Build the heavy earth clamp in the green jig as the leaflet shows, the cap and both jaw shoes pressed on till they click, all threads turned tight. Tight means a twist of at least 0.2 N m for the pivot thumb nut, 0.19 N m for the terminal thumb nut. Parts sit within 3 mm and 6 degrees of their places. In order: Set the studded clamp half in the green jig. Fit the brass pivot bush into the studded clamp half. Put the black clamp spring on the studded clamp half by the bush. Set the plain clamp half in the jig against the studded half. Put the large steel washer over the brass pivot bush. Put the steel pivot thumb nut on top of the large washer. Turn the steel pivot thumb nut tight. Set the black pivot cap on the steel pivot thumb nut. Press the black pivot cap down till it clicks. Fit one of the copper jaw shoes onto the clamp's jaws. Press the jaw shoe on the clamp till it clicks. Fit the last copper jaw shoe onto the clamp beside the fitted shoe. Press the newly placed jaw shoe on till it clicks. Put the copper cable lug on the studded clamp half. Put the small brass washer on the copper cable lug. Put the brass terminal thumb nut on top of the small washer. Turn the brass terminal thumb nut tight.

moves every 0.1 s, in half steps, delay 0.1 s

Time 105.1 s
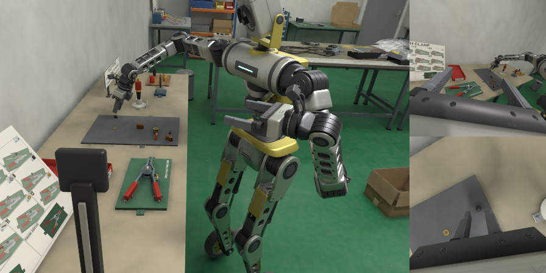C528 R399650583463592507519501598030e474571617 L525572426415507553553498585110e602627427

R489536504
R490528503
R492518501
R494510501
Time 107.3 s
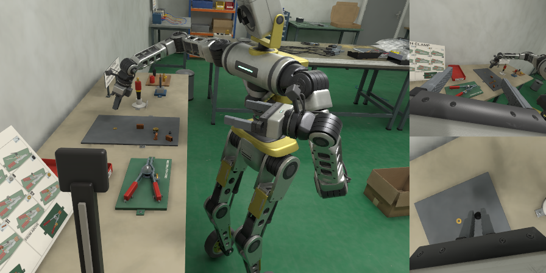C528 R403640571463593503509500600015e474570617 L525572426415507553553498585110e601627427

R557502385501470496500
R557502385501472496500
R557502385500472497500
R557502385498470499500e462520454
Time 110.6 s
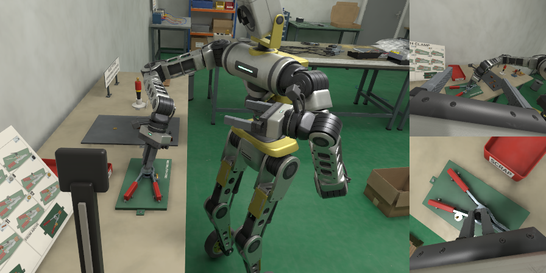C528 R457646465475593472425499566015e452590550 L525572426415507553553498585110e601627427

hold
hold
R498502499500500500510
R497500498500500500509
R498488499
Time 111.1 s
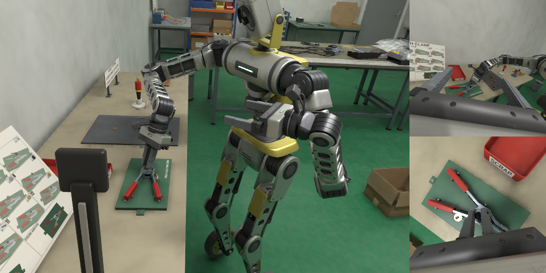C528 R457647465474592472425499566025e452591550 L525572426415507553553498585110e601627427

R502472501
R500474503
R495484504
R487492508
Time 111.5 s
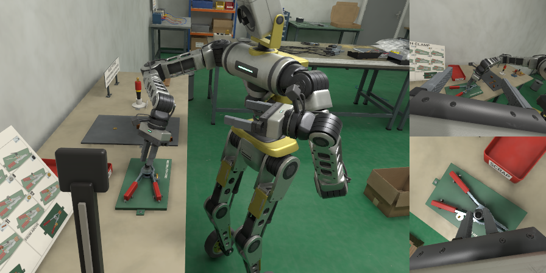C528 R457642465474592472425499566024e452588550 L525572426415507553553498585110e601627427

R480498510
R483504510
R489510504
R494518501
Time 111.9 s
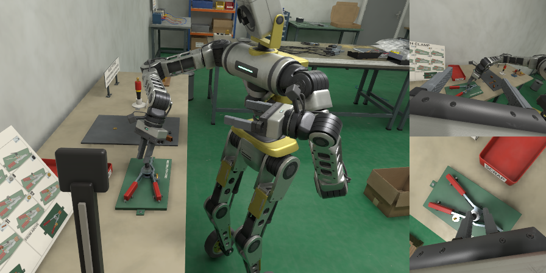C528 R454642467475592472425499566024e451588553 L525572426415507553553498585110e601627427

R497526498
R498532499
R498538499
R500540500504500498500
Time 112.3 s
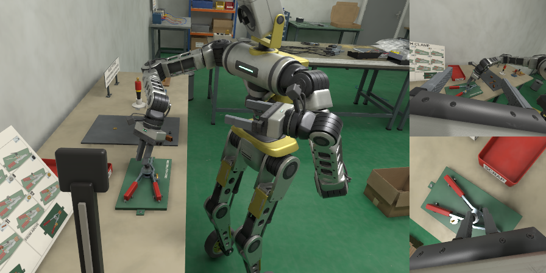C528 R453643466474592470425500566023e452589553 L525572426415507553553498585110e601627427

R500536500
R503514502
R504494505
R505490504
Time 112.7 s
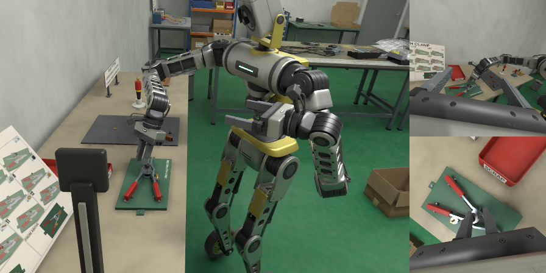C528 R453643467475592471424500565024e451589553 L525573426415507553553498585110e601627427

hold
hold
hold
R498516499
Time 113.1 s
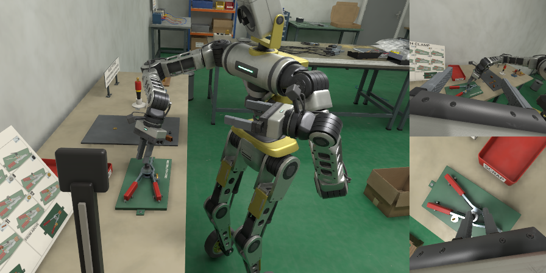C528 R453642467475593472424500566024e451589553 L525572426415507553553498585110e601627427

R497530498
R495534496
R495542496
R495544496
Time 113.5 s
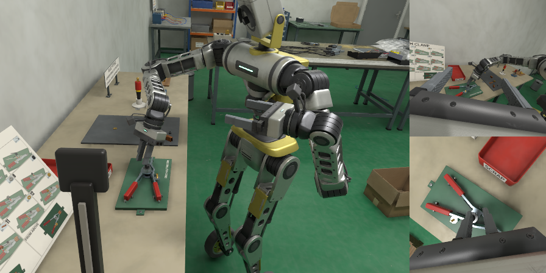C528 R453644467475592470424500565023e452589553 L526572426415507553553498585110e601627427

R496540499
R497516500
R500494503
R502490501
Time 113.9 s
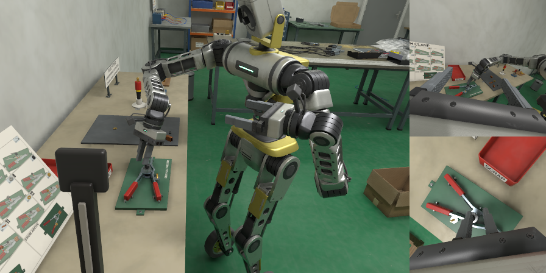C528 R453644467475592471424501565024e452590553 L525572426415507553553498585110e602627427

R502490501
hold
hold
R500482503
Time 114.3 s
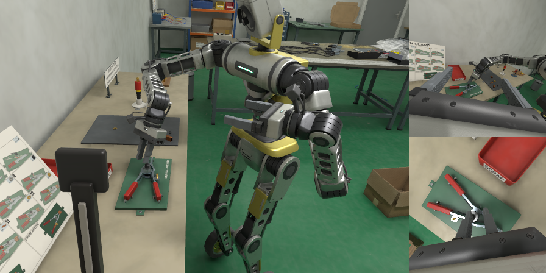C528 R453642467475593472424500566024e451589553 L525572426415507553553498585110e601627427

R500466510502498501500e492476507
R498464529503494502500
R493474552508488503500
R486490582514482505500
